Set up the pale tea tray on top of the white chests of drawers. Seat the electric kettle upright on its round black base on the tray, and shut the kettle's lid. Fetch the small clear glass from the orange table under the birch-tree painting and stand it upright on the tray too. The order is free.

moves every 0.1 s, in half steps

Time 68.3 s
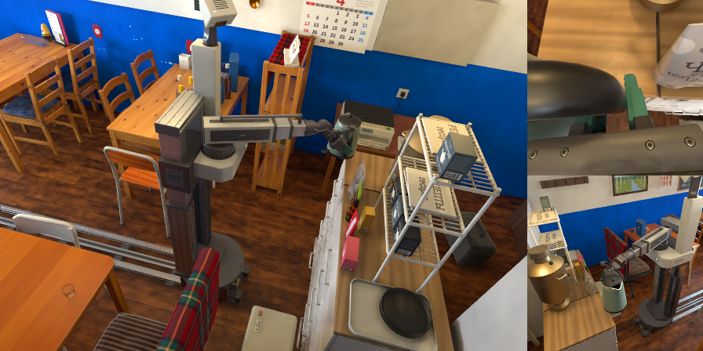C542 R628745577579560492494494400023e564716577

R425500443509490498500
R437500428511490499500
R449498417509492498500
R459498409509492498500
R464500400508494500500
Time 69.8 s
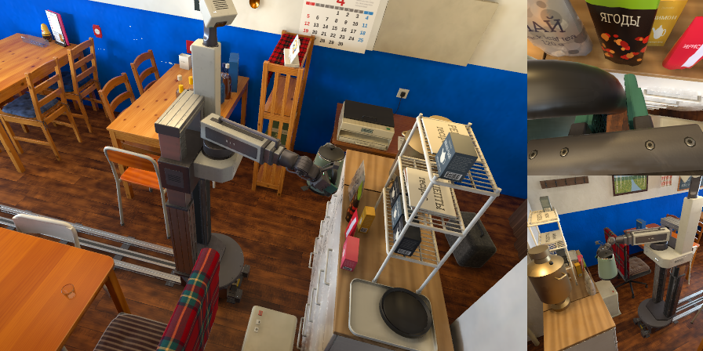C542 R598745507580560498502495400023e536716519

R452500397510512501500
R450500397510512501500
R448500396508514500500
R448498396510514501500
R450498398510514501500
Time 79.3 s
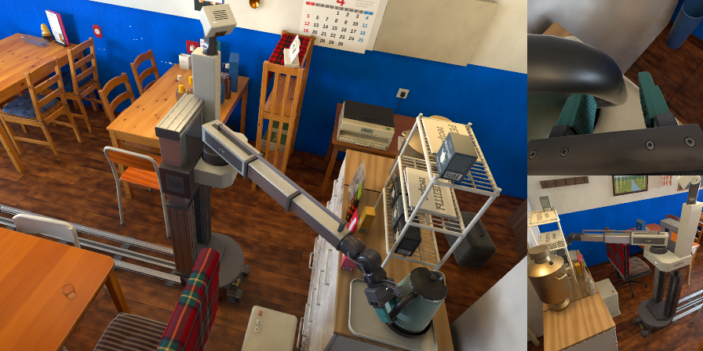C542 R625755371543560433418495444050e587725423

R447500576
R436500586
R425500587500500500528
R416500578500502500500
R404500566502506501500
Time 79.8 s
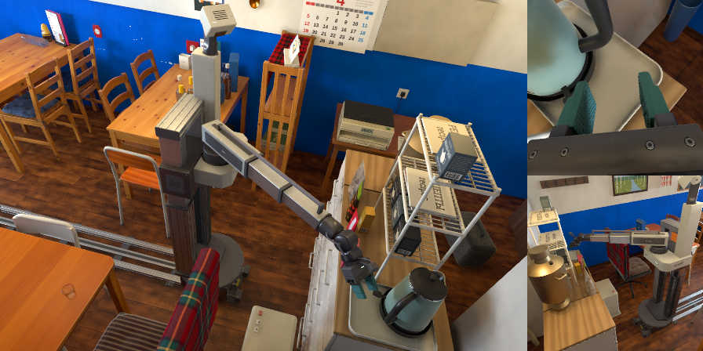C542 R608755391542560432417495444050e570725443

R397500550502508499500
R390502537502508499500
R383502523501510498500
R382502512501512498500
R384500507501512498500
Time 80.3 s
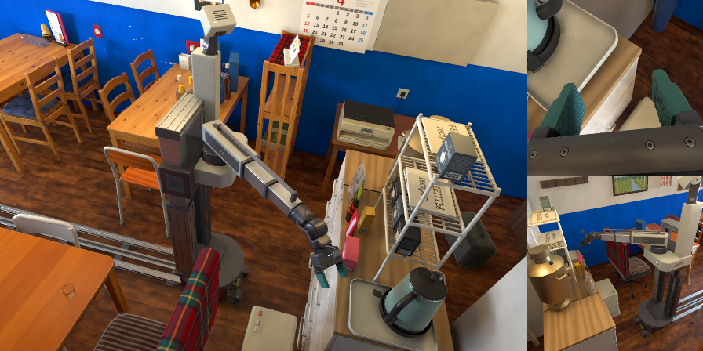C542 R583755399538560430414497450077e547725453

R382500504501512498500
R381500504500512500500
R383500502500512500500
R383500502502512499500
R381500504502512499500
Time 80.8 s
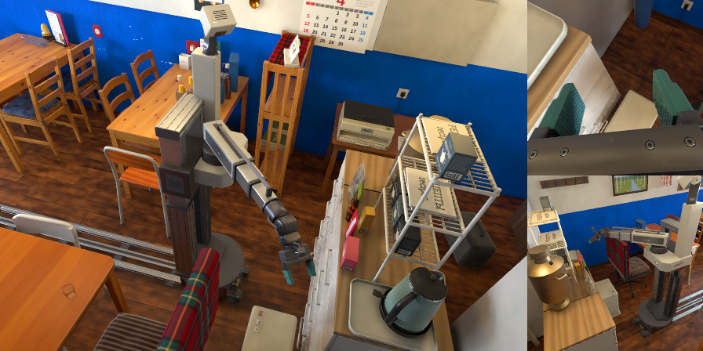C542 R551755400532560427409498459078e523725457

R381500504501512498500
R381502504500514500500
R382502504500516500500
R381502504500516500500
R381500504500516500500
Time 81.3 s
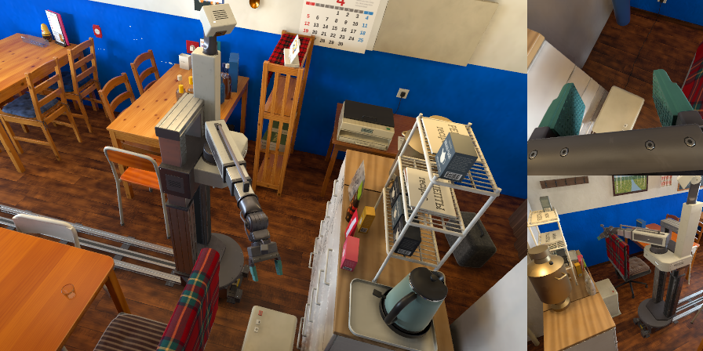C542 R524755400525561424405500469078e501725461

R381500504500518500500
R381502504500520500500
R381502504500520500500
R379502503500520500500
R379500503500522500500
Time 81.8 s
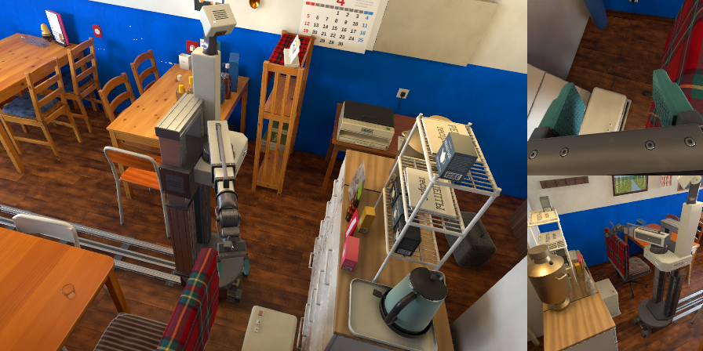C542 R491755401513561421401501485078e481725464

R379500503500522500500
R379502503499522502500
R378502505499522502500
R378502505500522500500
R379502503502522501500
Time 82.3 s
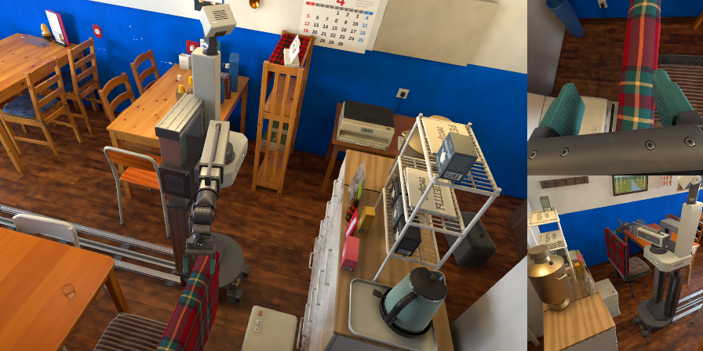C542 R461755402499560420400501502078e462725466

R379502503502522501500
R379502503502522501500
R378502505502522501500
R378502505504522501500
R381504504504522501500
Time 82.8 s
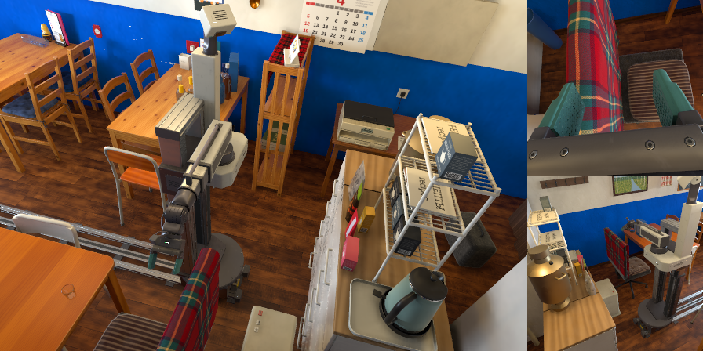C542 R431755403485562423402501520078e444725465

R381504504502522501500
R380504505502522501500
R376504504502522501500
R378502505504522499500
R386502505502520499500
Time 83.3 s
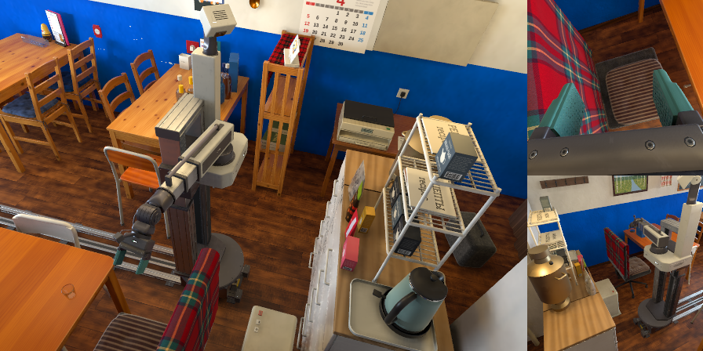C542 R401756404472564428407501537078e424725462

R401502503502518501500
R422504503502514501500
R446502501502510501500
R471500500
hold
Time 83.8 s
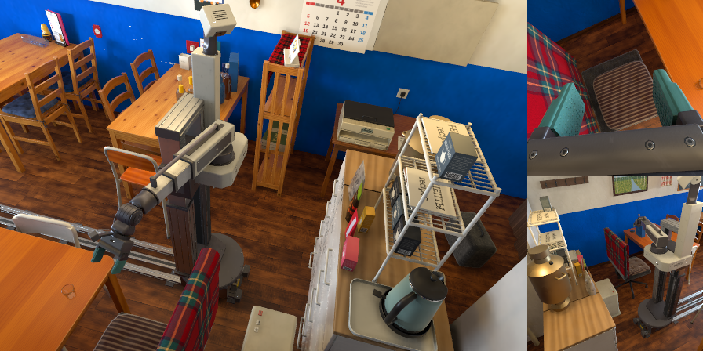C542 R384757405465565432411501546078e413725460

R498500499
hold
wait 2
B500500499
B500500491
B500500476
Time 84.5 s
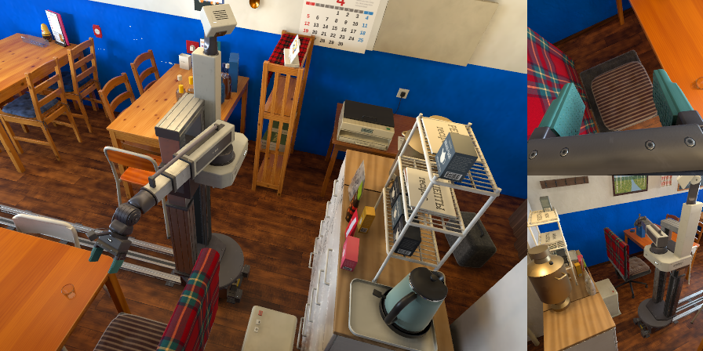C542 R381757406463565433412500548078e412725461

B500500460
B500500447
B500500438
B500500433
B500500434
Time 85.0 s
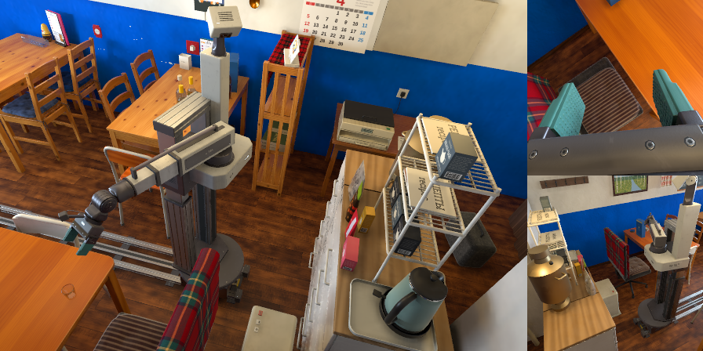C542 R348757426450565443425500566078e391725471

B500500438
B500500448
B500500461
B500500477
hold
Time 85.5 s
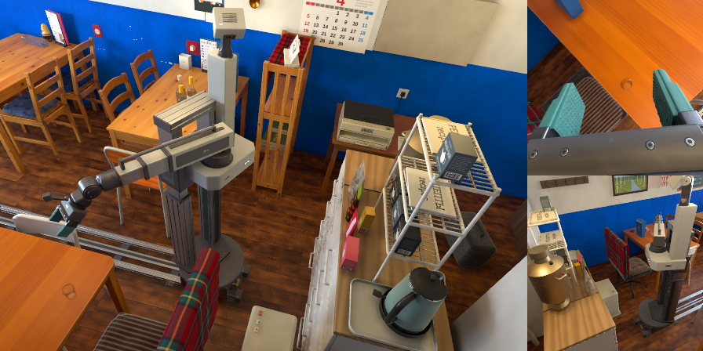C542 R328757444442565451436500577078e376725484

hold
hold
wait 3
R500504500
R500512500e500512500
R500520500e500520500
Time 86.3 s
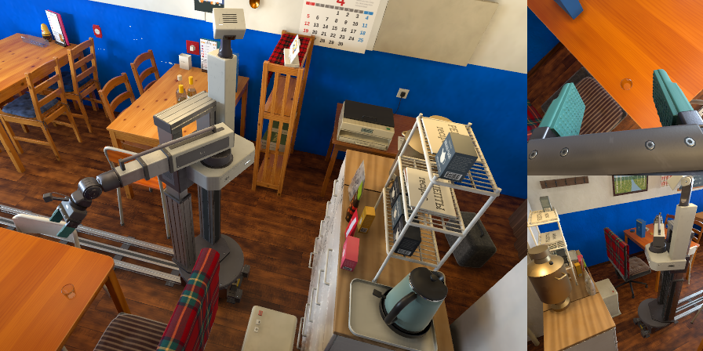C542 R329758444442565451436500577078e376726484

R500528500e500528500
R500534500e500534500
R500540500e500540500
R500546500e498544499
R500554500e498548499
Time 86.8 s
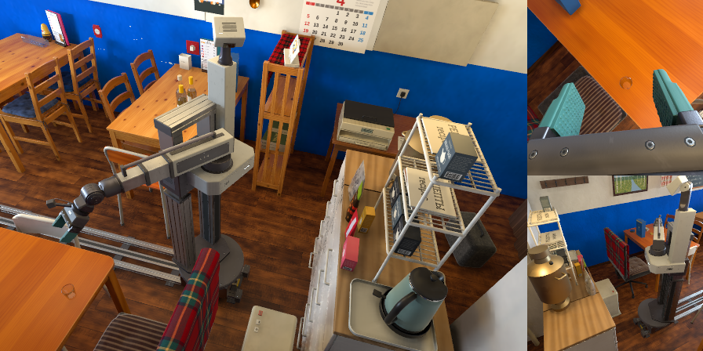C542 R329766444442565451436500577078e376735484

R500560500e497548497
R500560500e497548497
R500558500e498548499
R500556500e498548499
R500558500e498548499
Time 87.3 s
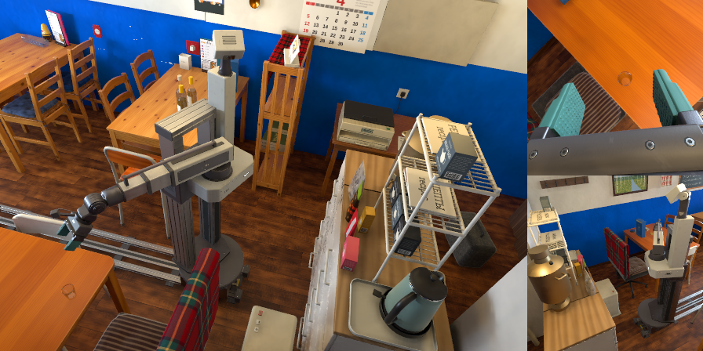C542 R329780444443566451436500577078e376747483

R500556500e500548500
R500558500e498548499
R500558500e498548499
R500556500e498548499
R500556500e500548500
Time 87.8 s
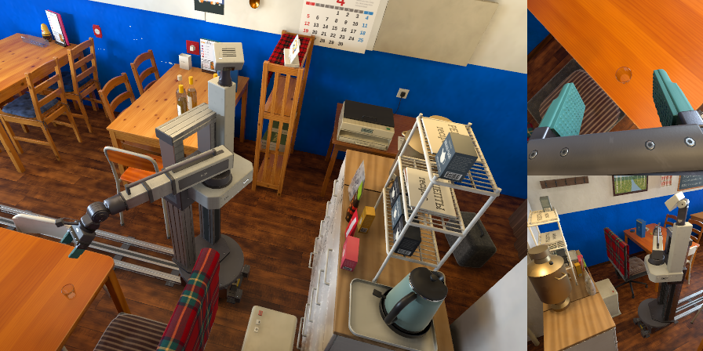C542 R329792444443566452436500577078e376760483

R500554500e500548500
R500556500e500548500
R500556500e500548500
R500556500e498548499
R500558500e498548499
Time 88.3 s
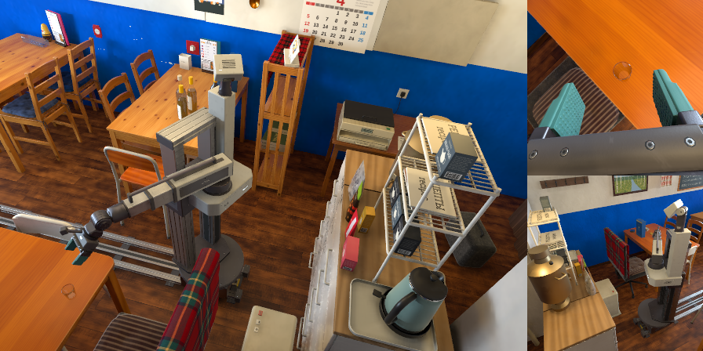C542 R329805444443566452436500577078e376772483

R500556500e500548500
R500554500e500548500
R500556500e500548500
R500556500e498548499
R500556500e498548499
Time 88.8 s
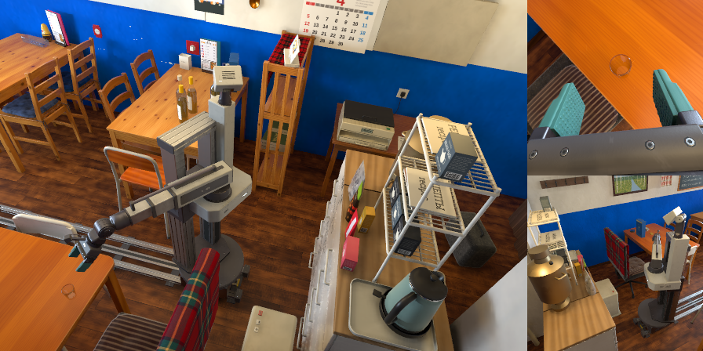C542 R329817444443566452436500577078e376785483

R500556500e500548500
R500554500e500548500
R500556500e500548500
R500556500e500548500
R500556500e500548500
